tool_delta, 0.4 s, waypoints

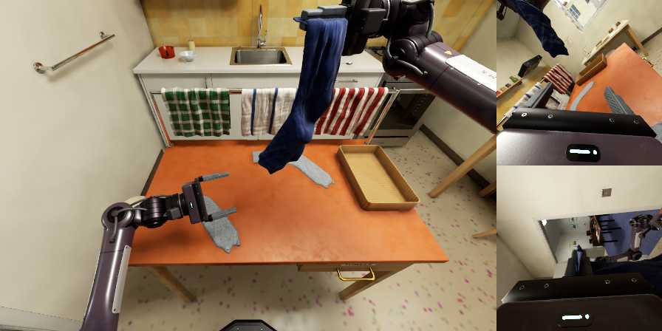R 103 66 405, -95 -1 -31, -1 100 0, 4. L -58 466 337, 95 0 31, 19 78 -60, 100. Base. Head 0 46. Camera 1505, 0 72 69, 100 0 0

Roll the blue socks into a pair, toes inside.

R500528500499500500496 L503496504497498496503 B500500500
